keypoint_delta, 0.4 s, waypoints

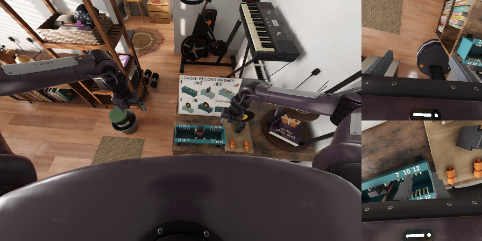R 286 684 336, 0 100 1, 96 0 -29, 37. L -255 555 345, 0 100 0, 100 0 5, 110. Base. Camera 1607, 0 89 45, 100 0 0

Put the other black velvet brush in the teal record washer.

R640515513504499510496499492 L500500500 B500500500
